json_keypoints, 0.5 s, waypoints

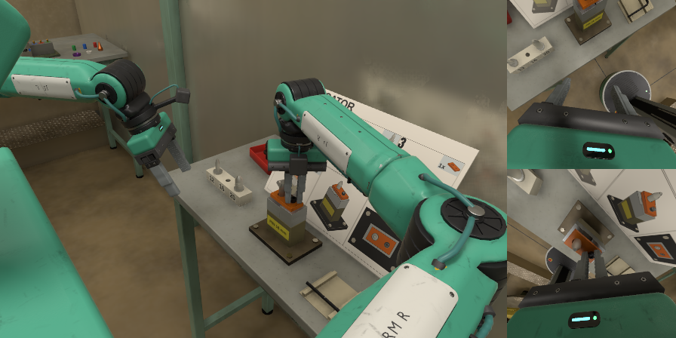R 589 139 980, -1 -1 -100, 77 -64 0, 12. L 411 288 1023, 30 -30 -91, -70 -72 1, 80. Base. Camera 125 -300 1442, 54 66 -53, 78 -63 0
{"right": {"points": [590.6, 140.9, 1100.0, 577.0, 149.5, 980.0, 601.5, 129.1, 980.0]}, "left": {"points": [375.4, 324.3, 1132.2, 376.2, 252.8, 1023.7, 445.8, 324.2, 1022.9]}, "base": [0.0, 0.0, 0.000]}

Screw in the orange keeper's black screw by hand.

{"right": {"points": [589.8, 143.3, 1099.9, 591.7, 151.8, 979.8, 587.2, 132.2, 980.0]}, "left": {"points": [375.9, 324.7, 1131.9, 376.6, 253.2, 1023.4, 446.2, 324.5, 1022.6]}, "base": [0.1, -0.1, 0.000]}
